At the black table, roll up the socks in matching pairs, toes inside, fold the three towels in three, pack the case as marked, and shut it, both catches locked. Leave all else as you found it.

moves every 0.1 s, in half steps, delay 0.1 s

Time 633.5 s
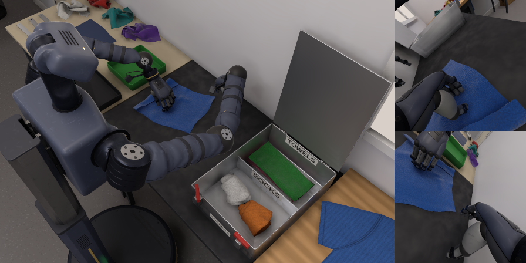C552 R524789522516599500450508586083t515499625i521595626m504599625r488599621l472599605e513737426 L455809527500600500432500573030t514476624i521430625m505431626r488431622l472429609e367732542

R492500497502496504500t500511500i500491500m500488500r500487500l500492503 L511472488500494500500t501498500i501502500m500501499
R492500497502496504500t500512500i500491500m500488500r500488500l500490502 L528482471500488500500m500503499e517488504
R492502497502496504500t500510500i500490500m500488500r500488500l500489501 L542488456500484500500
R493502500502496504500t500509500i500489500m500488500r500488500l500488500 L549488451500482500500
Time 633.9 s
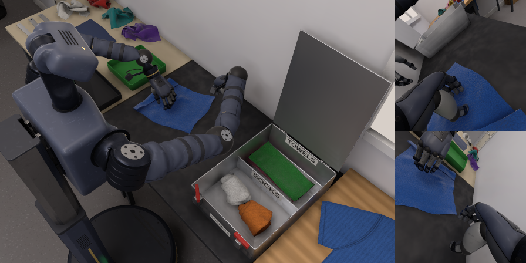C552 R522789522513599501447506585054t515514625i521582626m504584625r488582621l472588609e513737426 L457804524500600500428500570032t515476624i521430625m504429625r488430622l472428609e368729543

R494502498500496503500t500500499i500498499m500499499r500494500l500491500 L546490452500480500500
R491500499499496504500t501510498i500493498m500497499r500495500l500491500 L546488452500480500500
R491500499501496506500t500503500i500496500m500495500l500495500 L548492453500480500500
R491500499502496504500m500496500l500497500 L549502451500480500500
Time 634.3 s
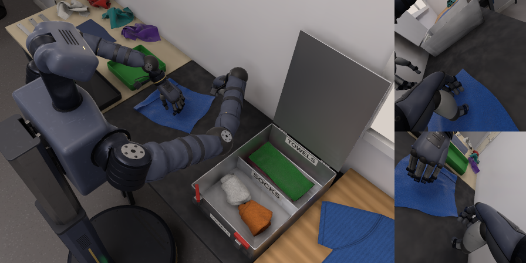C552 R521789521510599502445504583038t515521624i521573625m504576625r488572621l472575609e512738426 L468801514500600500419500559030t515476624i521430625m504431625r488430622l472428609e375729543

R494500498502496504500t500499501m500496501 L551510448500480500500e552510492
R494500498502496504500t501510498i500495499m500498500 L552510446500480500500e554514489
R494500498t500501500i500499500 L544514455500482500500e546518486
R496500499500498503500i500501500 L529526469500488500500
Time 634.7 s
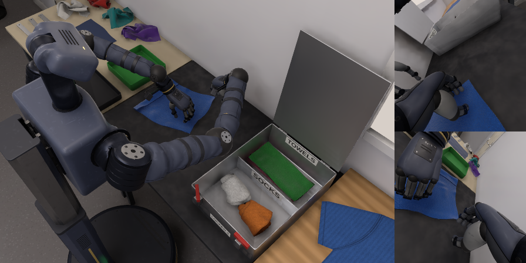C552 R519789521507600504442501582028t515526624i521568625m504570625r488570621l472572609e512739426 L479802503500600500412500547030t515476624i521430625m504431625r488430622l472428609e387731541

L514530483501494498500
L505524493
R500500500 L501518498
L500516500
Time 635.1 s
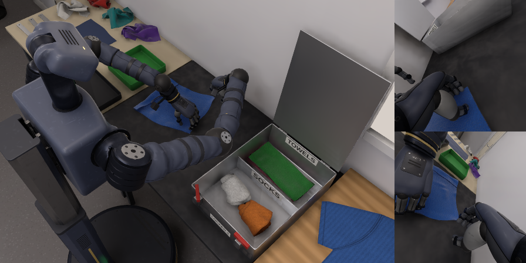C552 R519789521505600504441500581029t515525624i521569625m504569625r488570621l472572609e512739426 L483808499500600500409500541030t515476624i521430625m504431625r488430622l472428609e391736539

L500514500
hold
hold
Lm500499501
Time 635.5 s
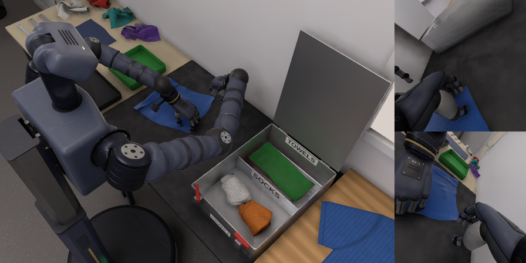C552 R518789521505600504441500581030t515525624i521569625m504569625r488570621l472572609e512739426 L483810499500600500409500541030t515476624i521431625m504431625r488430622l472428609e392737538

hold
Lt500495500i500504500m500504500r500505500l500505500
hold
Lt500495500i500504500m500504500r500505500l500505500
Lt500495500i500504500m500504500r500505500l501505500
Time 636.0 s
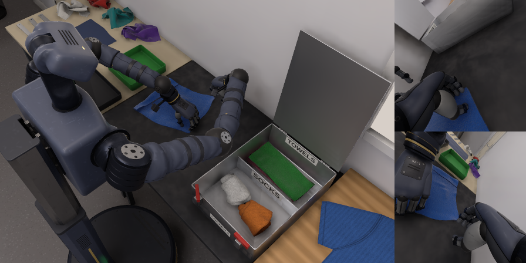C552 R519789521505600504441500581030t515525624i521569625m504569625r488570621l472572609e512739426 L483810499501600500409500541023t515473624i521434625m504435625r488435622l472432609e392737538

Li500504500m500504500r500505500l501505500
Lt500495500i500504500m500504500r500505500l500505500
Lt500495500i500504501m500504501r500505500l500504500
Lt500495500i500504501m500504501r500505500l500505500
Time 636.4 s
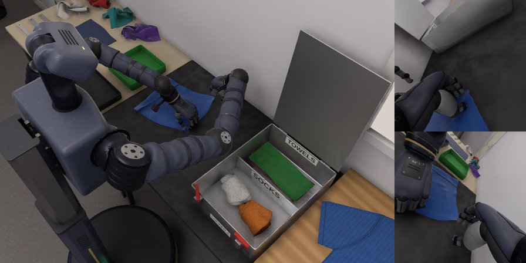C552 R519789521505600504441500581030t515525624i521569625m504569625r488570621l472572609e512739426 L483809499501600500409500541015t515469625i521439625m504439625r488441622l472439609e392737538

Lt500494500i500506500m500505500r500506500l500505500
Lt500494500i500508500m500506500r500506500l500505500
Lt500493500i500507500m500506500r500506500l500505500
Lt501492499i500509498m500506499r500506500l500505500
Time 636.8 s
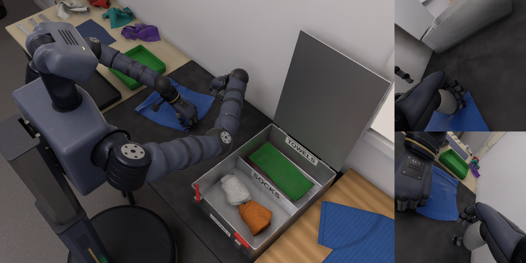C552 R519789521505600504441500581030t515525624i521569625m504569625r488570621l472572609e512739426 L483809499501600500409501541005t514464625i521445627m504445626r488448622l472445609e392737538

Li500506498m500506499l500505500
Lt501496499m500506500r500503499
Lt501491497i499507498m500501499
Lt502478492i498513495m500503497
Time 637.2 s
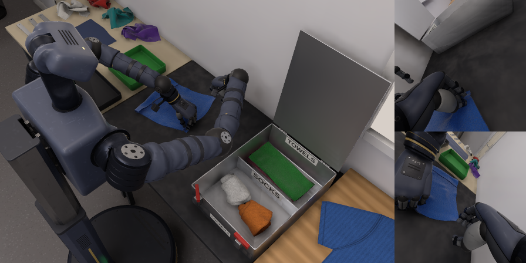C552 R519789521505600504441500581030t515525624i521569625m504569625r488570621l472572609e512739426 L483809499501600500409501541001t514464626i522446627m504450626r487452622l472450609e392737538

Lt504467486i497519492m501506495
Lt505464483i497521491m501508496
hold
Lt503464483
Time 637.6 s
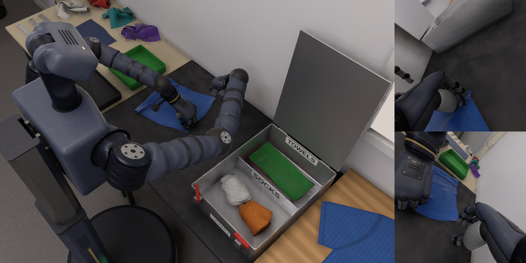C552 R518789521505600504441500581030t515525624i521569625m504569625r488570621l472572609e512739426 L483809499501600500409500541000t516462625i524447626m505449625r487453622l472451609e392737538

Lm500508496
Li496521491
Lm500509496
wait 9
R496504499498498503500 L494506498
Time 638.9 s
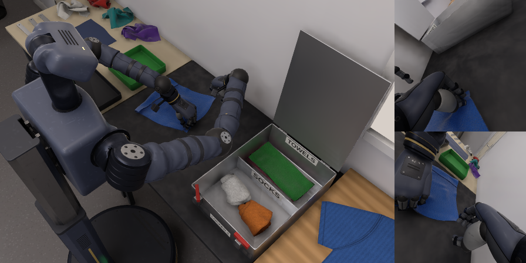C552 R518789521505600504441500581030t515525624i521569625m504569625r488570621l472572609e512739426 L483809499501600500409500542000t514463625i521448626m503450625r487453621l472451609e392737538

R491506499495496507500 L493502493
R488506499493496507500 L492500490499502502500
R484504499495496507500 L492498487499504502500
R476508496498494503500 L485496473500508500500
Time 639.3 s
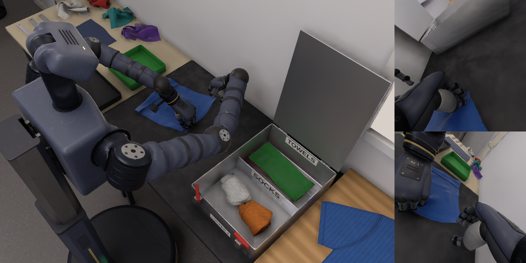C552 R516790521501600501440500580030t515525624i521569625m504569625r488570621l472572609e511739428 L482809497500600500409500542000t514463625i521448626m503450625r487453621l472451609e391737538

R467510492499492502500 L476498457500510500500
R461512490499490502500e501510491 L471500451500512500500
R460512491500490500500 L471500451500514500500
R461510493500490500500 L473500452500514500500
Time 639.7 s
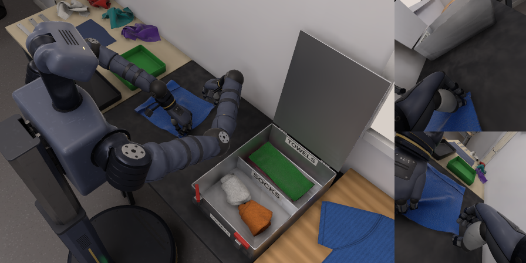C552 R509793519500600500435500576030t515525624i521569625m504569625r488570621l472572609e510740427 L478808489500600500413500549000t514463625i521448626m503450625r487453621l472451609e390738538

R461512493500490500500 L473500452499512502500
R460512491500492500500 L471500451499512502500e504504498
R461510493500492500500 L474500453500512500500
R476506496 L486500471500508500500
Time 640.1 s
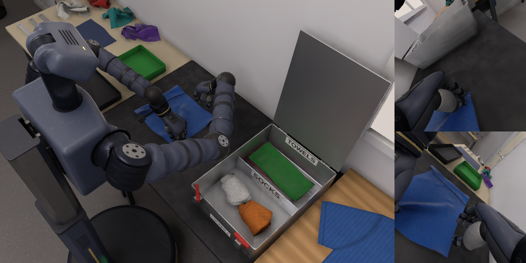C552 R501795517500600500430500571030t515525624i521569625m504569625r488570621l472572609e510743425 L472808478500600500418500557000t514463626i521448626m503450625r487453621l472451609e390739538

hold
L500500500
L500500500
hold
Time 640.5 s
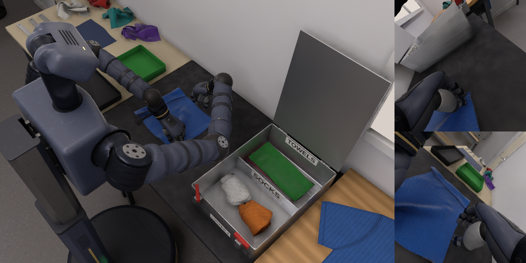C552 R499796517500600500429500570030t515525624i521569625m504569625r488570621l472572609e510745424 L471809476500600500419500559000t514463626i521448626m503450625r487453621l472451609e391740537

R502502497
R511516484500504500500
R522532469500508500500
R529540462500512500500
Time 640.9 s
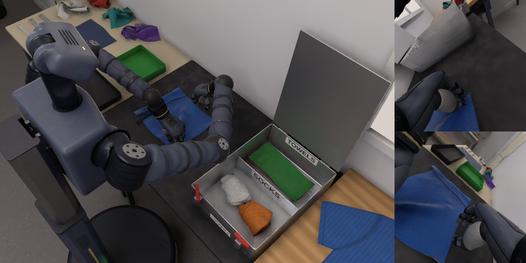C552 R500798515500600500430500572030t515525624i521569625m504569625r488570621l472572609e510745423 L470809476500600500419500559000t514463626i521448626m503450625r487453621l472451609e390740537

R528540463500512500500
R522536472500508500500
R515530481500506500500
R508522491
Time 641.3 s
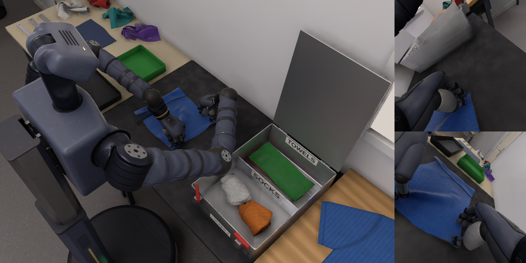C552 R506806508500600500435500576030t515525624i521569625m504569625r488570621l472572609e512750415 L471809476500600500419500559000t514463626i521448626m503450625r487453621l472451609e390740537

R503518495
R500514500
R500514500
hold
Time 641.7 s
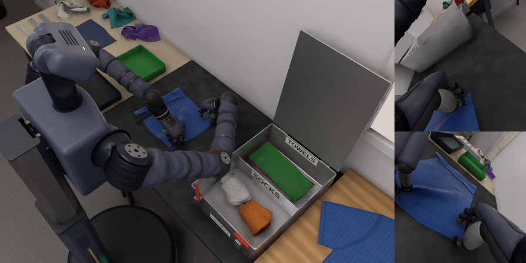C552 R506809507500600500436500577029t515525624i521569625m504569625r488570621l472572609e511752414 L471809476500600500419500559000t514463626i521448626m503450625r487453621l472451609e390740537

hold
hold
Rt500505500i500495500m500496501r500495500l500495500
hold
Rt500505500i500495500m500496500r500495500l500495500
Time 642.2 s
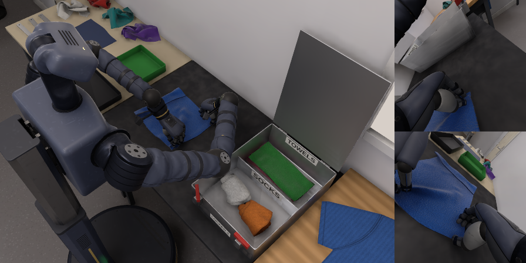C552 R506809507500600500436500577025t515527625i521567625m504567625r488567622l472569609e511752414 L470809476500600500419500559000t514463626i521448626m503450625r487453621l472451609e390740537

Rt500505500i500495500m500495500r500495500l500495500
Rt500505500i500495500m500495500r500495500l500495500
Rt500505500i500494500m500495500r500495500l500495500
Rt500505500i500494500m500495500r500495500l501495500
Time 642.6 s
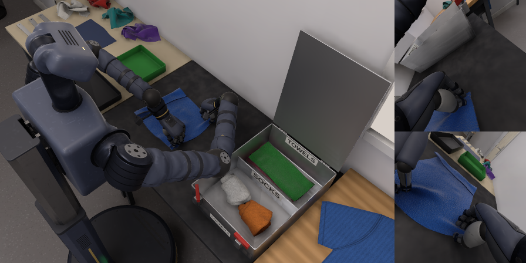C552 R506809508500600500436500577014t515532625i521561626m504561625r488561622l472563609e511752414 L470809476500600500419500559000t514463626i521448626m503450625r487453621l472451609e390740537

Rt500505500i500494500m500495500r500495500l501495500
Rt500506500i500494500m500495500r500495500l500495500
Rt500506499i500494499m500495500r500495500l500495500
Rt500507499i500493499m500495500r500495500l500495500
